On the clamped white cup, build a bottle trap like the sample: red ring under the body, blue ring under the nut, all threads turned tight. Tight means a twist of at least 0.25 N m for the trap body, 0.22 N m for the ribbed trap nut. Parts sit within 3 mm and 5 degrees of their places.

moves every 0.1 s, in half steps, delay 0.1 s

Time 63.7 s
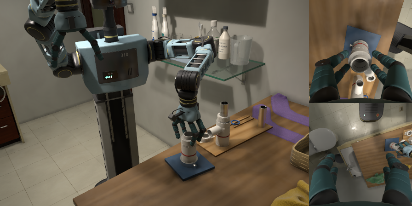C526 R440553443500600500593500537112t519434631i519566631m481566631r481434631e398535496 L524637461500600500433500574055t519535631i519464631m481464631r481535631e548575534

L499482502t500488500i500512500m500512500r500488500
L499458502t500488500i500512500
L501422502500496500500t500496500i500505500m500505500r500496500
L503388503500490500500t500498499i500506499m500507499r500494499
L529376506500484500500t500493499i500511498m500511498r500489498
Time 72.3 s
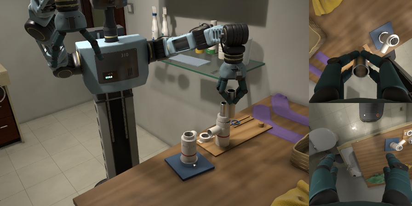C526 R440553443500600500593500537112t519434631i519566631m481566631r481434631e398535496 L555603464501600500400501503000t519507630i519491630m481488631r481512631e549564540

L370528511
L403530512
L433528510
L460520508
hold
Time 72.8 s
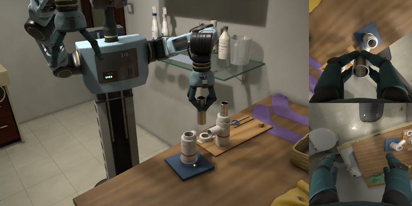C526 R440553443500600500593500537112t519434631i519566631m481566631r481434631e398535496 L534609465501600500400501503000t519507630i519491630m481488631r481512631e549564540

hold
hold
L499498502499500502500
hold
hold
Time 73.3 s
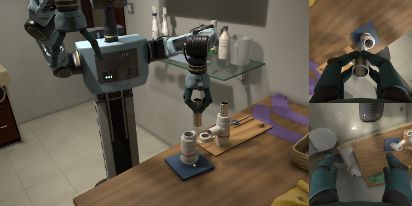C526 R441553443500600500593500537112t519434631i519566631m481566631r481434631e398535496 L532610465500600500400500503000t519507630i519491630m481488631r481512631e549564540

hold
hold
hold
L499500504
hold
L501500504
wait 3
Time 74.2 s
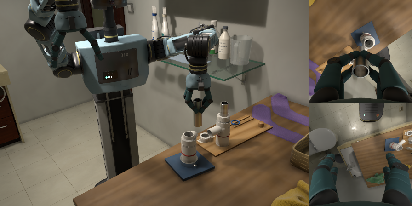C526 R441553443500600500593500537112t519434631i519566631m481566631r481434631e398535496 L533610466500600500400500503000t519507630i519491630m481488631r481512631e550565540

hold
L485504496502500501500
L470508487504500499500
L456516479
L452520478504500499500
L457524482
